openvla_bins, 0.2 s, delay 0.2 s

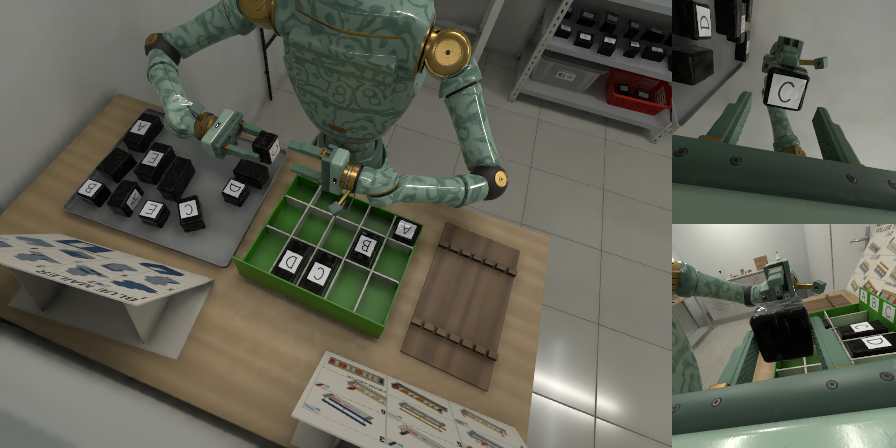R -172 -178 873, 93 34 -15, -38 80 -46, 56. L -92 -150 860, -93 -34 16, 3 -50 -87, 68. Base. Camera 880, 4 -49 -87

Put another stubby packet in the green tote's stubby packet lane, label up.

128 128 128 128 128 128 122 122 125 128 128 128 128 157 128 128 128
